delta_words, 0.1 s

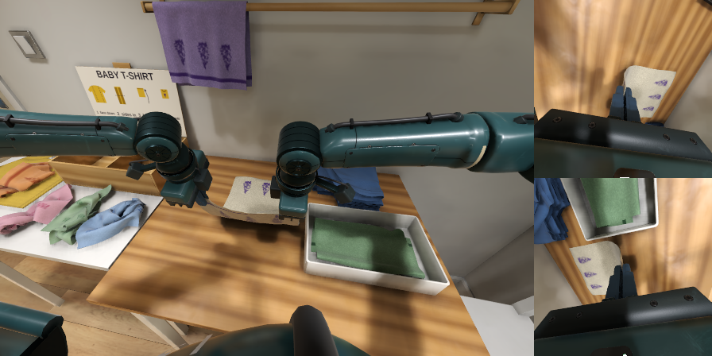R 58 356 310, 6 96 28, -16 29 -94, 2. L -155 355 345, 5 96 29, 16 -30 94, 2. Base. Head 10 40. Camera 1300, 0 64 77, 100 0 0

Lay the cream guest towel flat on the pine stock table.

R left 5 down 31 near 29 tipnear 3 close 2 L left 5 down 30 near 29 tipnear 3 close 2 B500500500
